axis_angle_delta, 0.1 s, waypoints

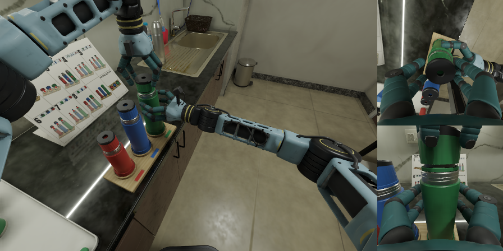R 568 122 1021, 42 91 0, 91 -42 0, 60, tips 19 -38 131, 19 38 131, -19 38 131, -19 -38 131. L 570 127 1111, 0 0 -100, -14 -99 0, 55, tips 18 35 131, 19 -36 131, -19 -35 131, -19 35 131. Base. Camera 134 -2 1366, 68 -2 -74, -3 -100 0

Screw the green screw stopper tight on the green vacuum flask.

right position: -0.1 0.1 0.0; rotation: -0.14 -0.23 -0.96 0.9; gripper: 4.6; thumb: 0.0 2.5 -0.5; index: 0.0 -3.8 -1.2; middle: 0.0 -3.8 -1.2; ring: 0.0 3.6 -1.1
left position: 0.0 0.0 0.0; rotation: 0.00 0.00 1.00 34.0; gripper: 5.6; thumb: 0.0 0.0 0.0; index: 0.0 0.0 0.0; middle: 0.0 0.0 0.0; ring: 0.0 0.0 0.0
base: 0.0 0.0 0.0
